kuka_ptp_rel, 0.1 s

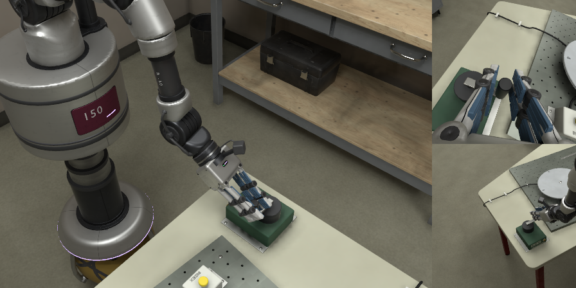R joints -3 63 105 -8 -38 2, 658 61 916, 75 13 -64, 17 -99 0, 26. Torso joints 180. Camera 1025 -458 1741, -49 52 -70, 74 67 -2

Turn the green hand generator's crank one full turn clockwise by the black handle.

GRIP(34.0)
